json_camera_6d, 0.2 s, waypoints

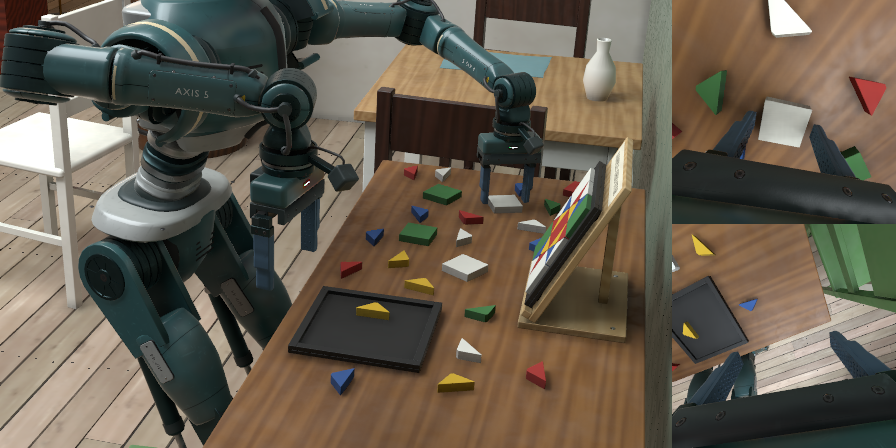R -60 44 1349, -2 91 41, -42 37 -83, 110. L 321 -53 2060, -2 91 41, -99 4 -13, 69. Base. Camera 818, 2 -91 -41
{"right": {"position": [-0.060, 0.044, 1.349], "rotation": [0.909, 0.190, -0.370, -0.415, 0.366, -0.833], "gripper": 0.110}, "left": {"position": [0.321, -0.053, 2.060], "rotation": [0.129, 0.412, -0.902, -0.991, 0.035, -0.125], "gripper": 0.069}, "base": [0.000, 0.000, 0.000]}

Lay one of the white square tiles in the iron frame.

{"right": {"position": [-0.060, 0.044, 1.349], "rotation": [0.909, 0.189, -0.370, -0.415, 0.366, -0.833], "gripper": 0.110}, "left": {"position": [0.321, -0.050, 2.062], "rotation": [0.129, 0.413, -0.901, -0.991, 0.034, -0.126], "gripper": 0.050}, "base": [0.000, 0.000, 0.000]}
